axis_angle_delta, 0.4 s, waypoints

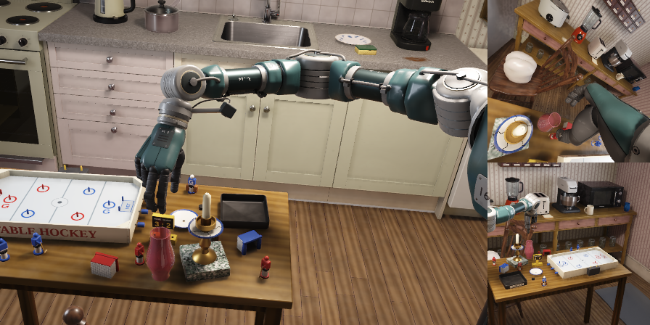R 566 -340 202, 1 -1 -100, 61 79 0, 58, tips 15 10 124, 24 83 126, 7 83 126, -10 41 62, -22 40 56. Camera 744 472 770, -33 -80 -50, -94 34 7

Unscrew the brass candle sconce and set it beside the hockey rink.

position: -7.7 -0.6 1.4; rotation: 0.02 0.02 -1.00 13.6; gripper: 5.9; thumb: 0.0 0.0 0.0; index: 0.0 0.0 0.0; middle: 0.0 0.0 0.0; ring: 0.0 0.0 0.3; little: 0.0 -0.1 0.3
